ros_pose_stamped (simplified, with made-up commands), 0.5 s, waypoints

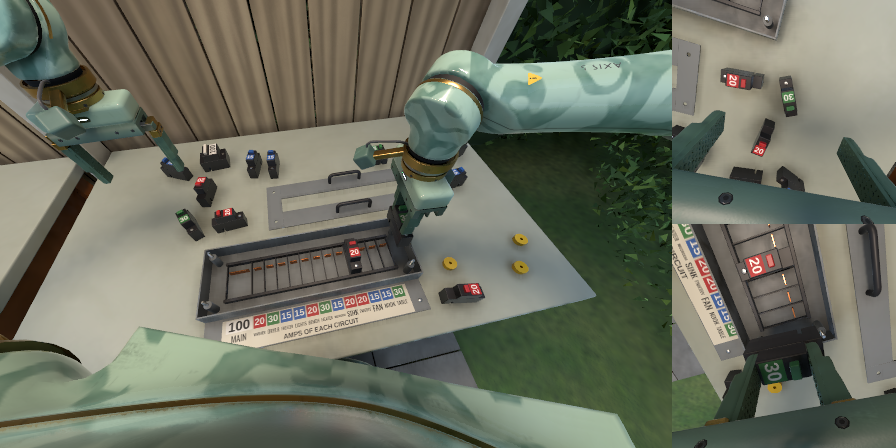R 397 -74 154, 0 -1 -100, 96 29 0, 43. L 387 403 212, -1 0 -100, -41 91 1, 110. Base. Head 9 56. Camera 139 12 492, 55 8 -83, 15 -99 0
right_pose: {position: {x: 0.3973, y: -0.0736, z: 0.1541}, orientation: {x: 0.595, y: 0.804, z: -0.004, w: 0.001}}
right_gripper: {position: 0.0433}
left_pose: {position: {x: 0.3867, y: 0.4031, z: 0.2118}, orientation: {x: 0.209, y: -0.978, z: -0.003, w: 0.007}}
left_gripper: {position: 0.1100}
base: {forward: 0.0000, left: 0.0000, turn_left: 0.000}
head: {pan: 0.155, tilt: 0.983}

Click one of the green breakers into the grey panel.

right_pose: {position: {x: 0.3940, y: -0.0670, z: 0.1306}, orientation: {x: 0.573, y: 0.819, z: -0.001, w: -0.002}}
right_gripper: {position: 0.0312}
left_pose: {position: {x: 0.3869, y: 0.4025, z: 0.2119}, orientation: {x: 0.209, y: -0.978, z: -0.003, w: 0.007}}
base: {forward: -0.0001, left: -0.0001, turn_left: 0.000}
head: {pan: 0.152, tilt: 0.982}
